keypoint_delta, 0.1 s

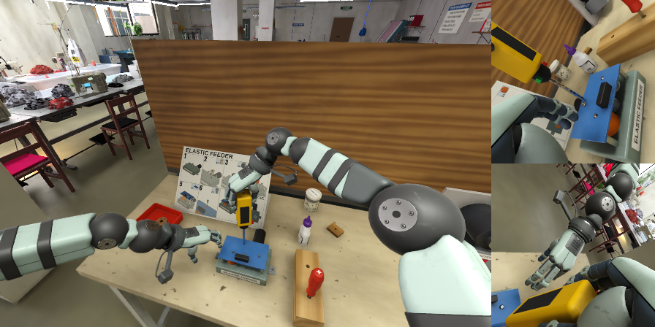R -10 401 387, -2 100 2, -96 -2 -29, 35, tips 19 11 104, 20 59 106, 3 58 105, -10 57 102. L -112 536 327, 15 99 9, -82 17 -55, 65, tips 13 -1 105, 20 -78 106, 5 -79 105, -8 -34 55. Base. Camera 673, 0 57 82, 100 0 0

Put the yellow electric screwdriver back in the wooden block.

R500492500485499496514500505t498543483i497473489m501487495r500495499 L500500499496501499504499503t500500500i500499500m500500500r500500499 B500500500
